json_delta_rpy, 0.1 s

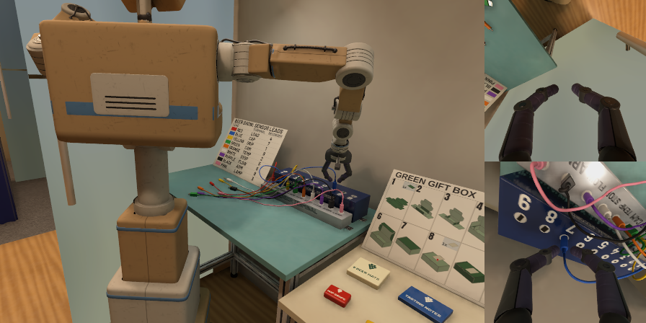R 219 -644 971, 36 -11 -92, 32 95 1, 16, tips 0 -17 145, 0 16 146. L 342 198 1130, 33 10 -94, -27 96 1, 20, tips 0 18 146, 0 -18 147. Base. Camera -833 -297 1352, 96 2 -29, 3 -100 3

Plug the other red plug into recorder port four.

{"right": {"position": {"x": 4.6, "y": 19.5, "z": 12.9}, "rotation": {"roll": 1.1, "pitch": 1.2, "yaw": -5.0}, "grip": 0.15, "thumb": {"thumb_x": 0.0, "thumb_y": -1.0, "thumb_z": -0.2}}, "left": {"position": {"x": -0.4, "y": 0.1, "z": 0.1}}}
